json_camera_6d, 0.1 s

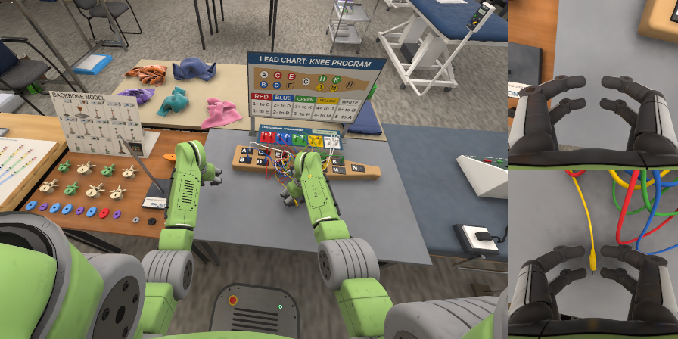R 173 129 854, 0 57 82, 95 -25 17, 19, tips 19 -18 130, 18 17 131, -18 18 131, -18 -18 131. L -188 45 826, -1 34 94, 100 -5 3, 19, tips 19 18 131, 18 -18 131, -18 -18 131, -18 18 131. Base. Camera 1545, 0 -58 -82
{"right": {"position": [0.173, 0.129, 0.854], "rotation": [-0.304, -0.780, 0.547, 0.953, -0.250, 0.174], "gripper": 0.019, "thumb": [0.019, -0.018, 0.130], "index": [0.018, 0.017, 0.131], "middle": [-0.018, 0.018, 0.131], "ring": [-0.018, -0.018, 0.131]}, "left": {"position": [-0.188, 0.045, 0.826], "rotation": [-0.057, -0.938, 0.342, 0.998, -0.050, 0.030], "gripper": 0.019, "thumb": [0.019, 0.018, 0.131], "index": [0.018, -0.018, 0.131], "middle": [-0.018, -0.018, 0.131], "ring": [-0.018, 0.018, 0.131]}, "base": [0.000, 0.000, 0.000]}

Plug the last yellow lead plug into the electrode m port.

{"right": {"position": [0.172, 0.134, 0.864], "rotation": [-0.304, -0.780, 0.547, 0.953, -0.250, 0.174], "gripper": 0.019, "thumb": [0.019, -0.018, 0.130], "index": [0.018, 0.017, 0.131], "middle": [-0.018, 0.017, 0.131], "ring": [-0.018, -0.018, 0.130]}, "left": {"position": [-0.189, 0.045, 0.827], "rotation": [-0.057, -0.938, 0.342, 0.998, -0.050, 0.030], "gripper": 0.019, "thumb": [0.019, 0.018, 0.131], "index": [0.018, -0.017, 0.131], "middle": [-0.018, -0.018, 0.131], "ring": [-0.018, 0.018, 0.131]}, "base": [0.000, 0.000, 0.000]}
